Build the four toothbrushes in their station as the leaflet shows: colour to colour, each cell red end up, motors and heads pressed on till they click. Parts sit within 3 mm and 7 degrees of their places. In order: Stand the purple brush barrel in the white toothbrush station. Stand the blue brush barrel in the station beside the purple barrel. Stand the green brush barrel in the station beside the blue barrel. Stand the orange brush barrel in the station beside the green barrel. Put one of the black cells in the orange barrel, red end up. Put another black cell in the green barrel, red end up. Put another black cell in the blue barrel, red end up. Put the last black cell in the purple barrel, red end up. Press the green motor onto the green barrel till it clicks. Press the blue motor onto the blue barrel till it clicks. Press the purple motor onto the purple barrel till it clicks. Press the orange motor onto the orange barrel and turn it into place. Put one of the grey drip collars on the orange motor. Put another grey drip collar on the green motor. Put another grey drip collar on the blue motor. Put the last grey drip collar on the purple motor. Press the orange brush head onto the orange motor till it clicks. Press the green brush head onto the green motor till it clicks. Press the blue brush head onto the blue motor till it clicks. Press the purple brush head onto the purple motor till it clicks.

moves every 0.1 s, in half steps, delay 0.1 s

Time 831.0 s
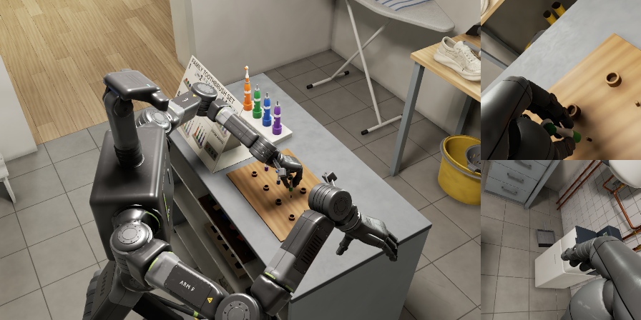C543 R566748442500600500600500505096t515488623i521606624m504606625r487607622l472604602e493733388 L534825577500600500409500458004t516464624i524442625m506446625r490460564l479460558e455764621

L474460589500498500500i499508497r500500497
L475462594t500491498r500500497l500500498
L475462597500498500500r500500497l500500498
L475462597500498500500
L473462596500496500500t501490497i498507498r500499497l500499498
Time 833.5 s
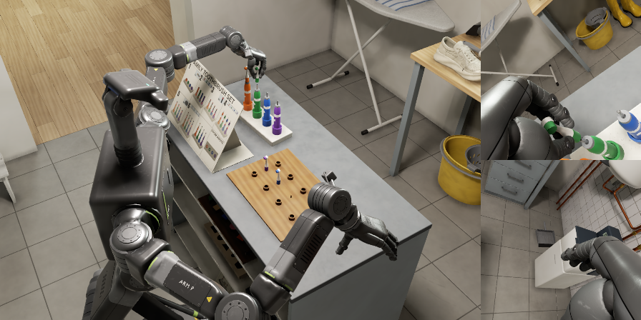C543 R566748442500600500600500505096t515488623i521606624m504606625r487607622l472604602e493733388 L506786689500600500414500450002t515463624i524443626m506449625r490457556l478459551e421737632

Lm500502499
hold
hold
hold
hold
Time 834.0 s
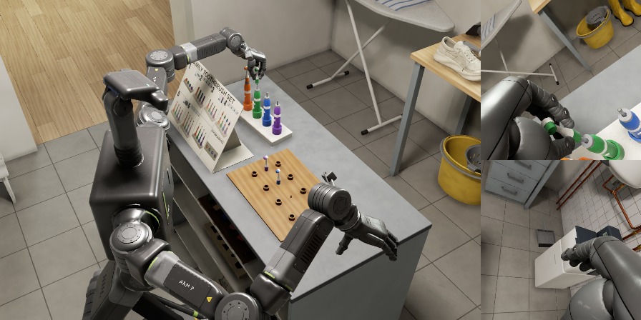C543 R566748442500600500600500505096t515488623i521606624m504606625r487607622l472604602e493733388 L506787690500600500414500449003t515464624i524443626m506448625r490457556l478459551e422737632

hold
L498496496
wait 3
L498498499498514499500
L500500500497526497500
L500502500495532496500
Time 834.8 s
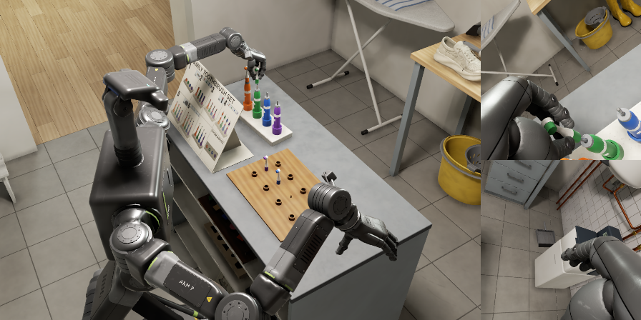C543 R566748442500600500600500505096t515488623i521606624m504606625r487607622l472604602e493733388 L506787690500600499411500455003t515464624i524443626m506448625r490457556l478459551e423738632

L499504502495530496500t501489496i498510496
L497508500497520497500i498509496
L497510497
L498510496
L498508496t501490497
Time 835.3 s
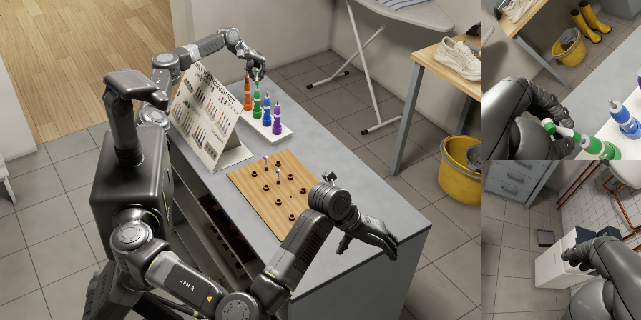C543 R566748443500600500600500505096t515488623i521606624m504606625r487607622l472604602e493733388 L506789690502600496404501471003t515464624i524443625m506448625r490457556l478459551e426740632

hold
L498500499
hold
hold
hold
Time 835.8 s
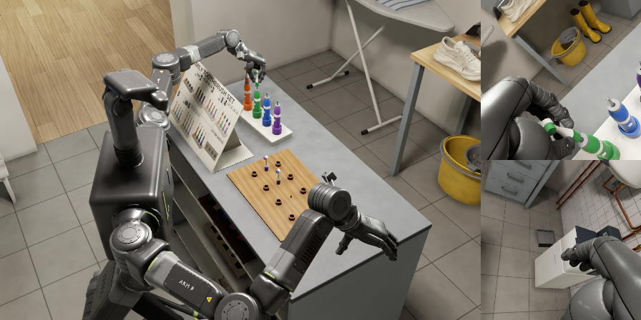C543 R566748442500600500600500505096t515488623i521606624m504606625r487607622l472604602e493733388 L506791690502600496404501471003t515464624i524443625m506449625r490457556l478459551e427740632

L498506499
L498514499
L498518496t502489496i498509497
L500520497t502487496i498510497m500503499
L498516499t502485495i498511496
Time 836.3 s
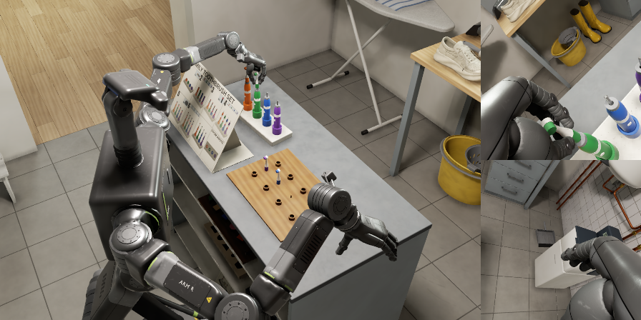C543 R566748442500600500600500505096t515488623i521606624m504606625r487607622l472604602e493733388 L506793690503600497404502471003t515464624i524443625m506449624r490457556l478459551e427740632

L500518497t502485495m500504499
L500520497
L498522499i498512496
L498520499
L498518499
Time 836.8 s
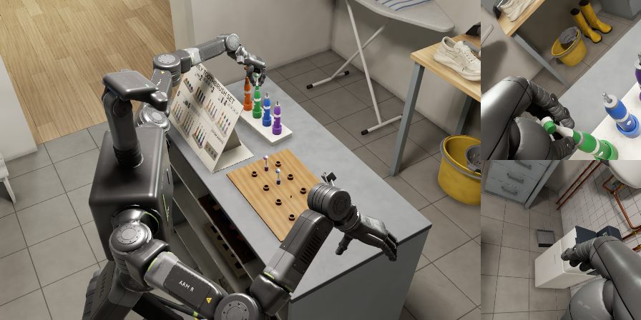C543 R566748442500600500600500505096t515488623i521606624m504606625r487607622l472604602e493733388 L506795690503600497404502471002t515464624i525444625m506450624r490457556l478459551e427741632

hold
L500518497
hold
hold
L498512499
L498504499
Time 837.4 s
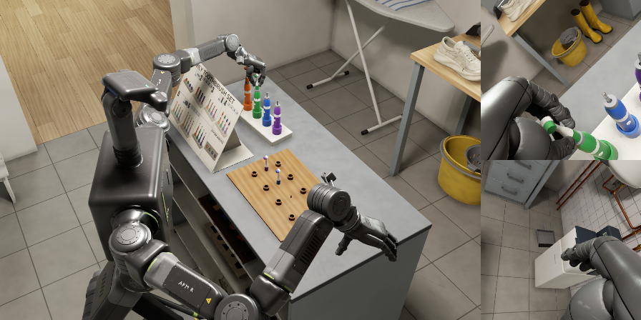C543 R565748442500600500600500505096t515488623i521606624m504606625r487607622l472604602e493733388 L506795690503600497404502471002t515464624i525444626m506450625r490457556l478459551e427741632

L501498498
L500494497i496512495m500502499
L498490496
L497486497
Lt501490497i498510496m500500499
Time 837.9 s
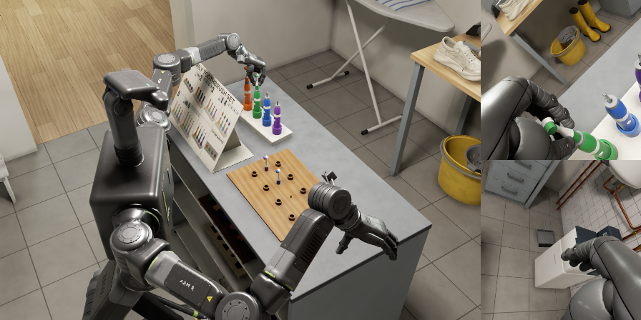C543 R566748443500600500600500505096t515488623i521606624m504606625r487607622l472604602e493733388 L506794690502600496404501471002t515464624i524443626m506450625r490457556l478459551e427740632

hold
L498502496500496500500
L498510496500492500500
L497510497
hold
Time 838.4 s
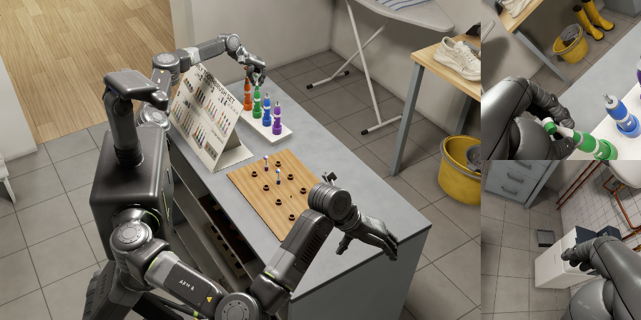C543 R566748442500600500600500505096t515488623i521606624m504606625r487607622l472604602e493733388 L506795690502600496405501468003t515464624i524443625m506449624r490457556l478459551e426740632

Lt503488496i497510496m500502500
Lt503486495i497511495m500503499
Lt503484495i497512495
L500502497500494500500t503485495
L501502496500488500500
hold
